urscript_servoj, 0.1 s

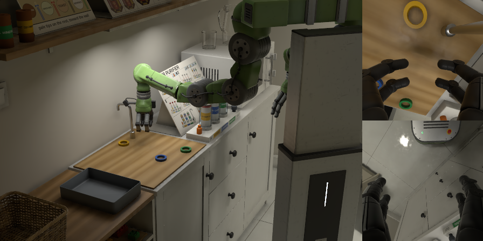R joints -13 -43 76 86 106 164 29, 366 -130 937, 0 0 -100, 0 100 0, 126, tips 18 -74 147, 18 74 147, -18 74 147, -18 -74 147. L joints 36 11 51 38 137 124 -101, 490 495 875, 0 0 -100, 93 -37 0, 45, tips 19 31 131, 18 -30 131, -18 -30 130, -18 31 131. Torso joints 736. Base. Camera -1525 891 1749, 89 -25 -38, -27 -96 -1
servoj([-0.2322, -0.7525, 1.3206, 1.4928, 1.8456, 2.8615, 0.5070]) # right
rq_move(0) # right
set_thumb([0.018, -0.074, 0.147]) # right
set_index([0.018, 0.074, 0.147]) # right
set_middle([-0.018, 0.074, 0.147]) # right
set_ring([-0.018, -0.074, 0.147]) # right
servoj([0.6293, 0.1978, 0.8819, 0.6670, 2.3842, 2.1722, -1.7661]) # left
rq_move(164) # left
set_thumb([0.019, 0.031, 0.131]) # left
set_index([0.018, -0.030, 0.131]) # left
set_middle([-0.018, -0.030, 0.130]) # left
set_ring([-0.018, 0.031, 0.131]) # left
set_torso([0.736])
set_base([0.000, 0.000, 0.0000])

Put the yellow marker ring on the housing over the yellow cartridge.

servoj([-0.2326, -0.7517, 1.3195, 1.4927, 1.8457, 2.8612, 0.5076]) # right
servoj([0.7036, 0.2286, 0.8390, 0.6694, 2.3986, 2.1537, -1.6763]) # left
rq_move(163) # left
set_index([0.018, -0.031, 0.131]) # left
set_middle([-0.018, -0.031, 0.130]) # left
